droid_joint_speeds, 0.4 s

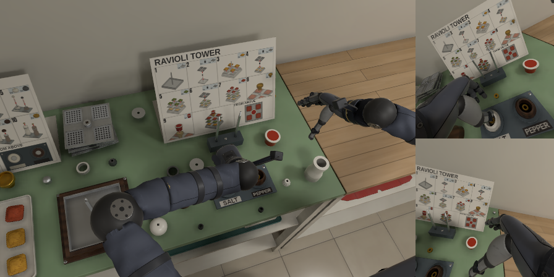R joints 102 70 -96 115 71 -56 75, 560 -261 222, 11 41 -91, 97 -26 0, 96, tips 15 -12 123, 21 106 124, 4 106 125, -13 107 122, -28 104 102. L joints 100 19 -110 107 54 -66 108, 531 -29 112, 0 -20 -98, -100 -4 1, 18, tips 15 -24 124, 15 -69 126, 6 -43 74, -10 -41 66, -21 -39 59. Torso joints 708. Base. Camera 158 266 1015, 46 -24 -85, -35 -93 7

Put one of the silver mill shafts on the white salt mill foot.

[0.00, 0.00, 0.00, 0.00, 0.00, 0.01, -0.01, 0.00, 0.000, 0.000, 0.000, 0.000, 0.000, 0.000, 0.000, 0.000, 0.000, 0.000, 0.000, 0.000, 0.000, 0.000, 0.000, 0.02, 0.12, 0.00, -0.63, 0.43, 0.40, -0.76, 0.91, 0.001, -0.010, -0.001, 0.001, 0.012, -0.001, 0.000, 0.000, 0.000, 0.000, 0.000, 0.000, 0.000, 0.000, 0.000, 0.002, 0.000, 0.000, 0.000]
